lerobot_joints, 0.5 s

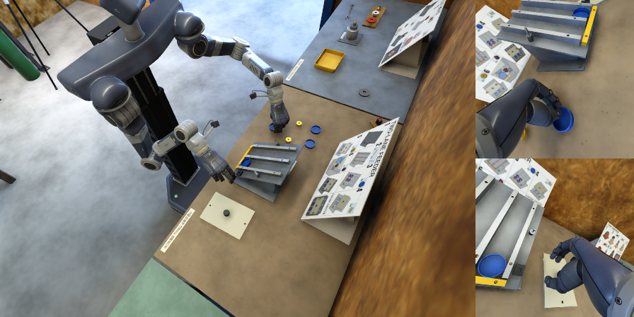R joints 0 6 -22 126 -25 -85 32, 453 -147 125, 28 0 -96, 92 -28 27, 38, tips 15 20 124, 24 73 125, 7 73 125, -10 40 66, -21 39 60. L joints 72 56 -93 95 71 -56 -26, 477 224 17, 0 0 -100, -70 71 0, 0, tips 15 -39 124, 23 -53 125, 6 -51 125, -10 -42 56, -22 -42 51. Torso joints 620. Base. Camera 811 -484 1008, -35 41 -84, 84 53 -10
{"right_j1.pos": -0.4, "right_j2.pos": 5.6, "right_j3.pos": -21.7, "right_j4.pos": 126.1, "right_j5.pos": -25.3, "right_j6.pos": -85.1, "right_j7.pos": 32.2, "right_grip.pos": 39, "right_thumb_x.pos": 14.9, "right_thumb_y.pos": 20.4, "right_thumb_z.pos": 124.5, "right_index_x.pos": 24.1, "right_index_y.pos": 73.0, "right_index_z.pos": 125.5, "right_middle_x.pos": 6.5, "right_middle_y.pos": 73.4, "right_middle_z.pos": 125.2, "right_ring_x.pos": -9.6, "right_ring_y.pos": 40.1, "right_ring_z.pos": 65.9, "right_little_x.pos": -21.4, "right_little_y.pos": 39.2, "right_little_z.pos": 59.8, "left_j1.pos": 71.7, "left_j2.pos": 55.7, "left_j3.pos": -92.9, "left_j4.pos": 94.9, "left_j5.pos": 70.7, "left_j6.pos": -56.2, "left_j7.pos": -25.7, "left_grip.pos": 0, "left_thumb_x.pos": 15.3, "left_thumb_y.pos": -39.5, "left_thumb_z.pos": 123.9, "left_index_x.pos": 22.8, "left_index_y.pos": -53.2, "left_index_z.pos": 125.2, "left_middle_x.pos": 6.0, "left_middle_y.pos": -51.2, "left_middle_z.pos": 125.0, "left_ring_x.pos": -9.9, "left_ring_y.pos": -42.2, "left_ring_z.pos": 56.1, "left_little_x.pos": -22.0, "left_little_y.pos": -42.2, "left_little_z.pos": 50.9, "t1.pos": 619.5, "forward.pos": 0.0, "left.pos": 0.0, "turn_left.pos": 0.0}

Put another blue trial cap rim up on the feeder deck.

{"right_j1.pos": 6.1, "right_j2.pos": 19.7, "right_j3.pos": -12.1, "right_j4.pos": 106.6, "right_j5.pos": -20.2, "right_j6.pos": -95.9, "right_j7.pos": 35.2, "right_grip.pos": 40, "right_thumb_x.pos": 15.1, "right_thumb_y.pos": 19.9, "right_thumb_z.pos": 124.4, "right_index_x.pos": 24.0, "right_index_y.pos": 73.0, "right_index_z.pos": 125.5, "right_middle_x.pos": 6.5, "right_middle_y.pos": 73.4, "right_middle_z.pos": 125.2, "right_ring_x.pos": -9.6, "right_ring_y.pos": 40.1, "right_ring_z.pos": 65.9, "right_little_x.pos": -21.1, "right_little_y.pos": 39.3, "right_little_z.pos": 59.1, "left_j1.pos": 71.8, "left_j2.pos": 55.7, "left_j3.pos": -93.0, "left_j4.pos": 95.1, "left_j5.pos": 70.7, "left_j6.pos": -56.3, "left_j7.pos": -25.7, "left_grip.pos": 0, "left_thumb_x.pos": 15.3, "left_thumb_y.pos": -51.5, "left_thumb_z.pos": 119.9, "left_index_x.pos": 22.8, "left_index_y.pos": -47.2, "left_index_z.pos": 123.2, "left_middle_x.pos": 5.4, "left_middle_y.pos": -45.5, "left_middle_z.pos": 122.0, "left_ring_x.pos": -10.0, "left_ring_y.pos": -42.4, "left_ring_z.pos": 56.0, "left_little_x.pos": -21.5, "left_little_y.pos": -41.8, "left_little_z.pos": 51.1, "t1.pos": 619.5, "forward.pos": 0.0, "left.pos": 0.0, "turn_left.pos": 0.0}
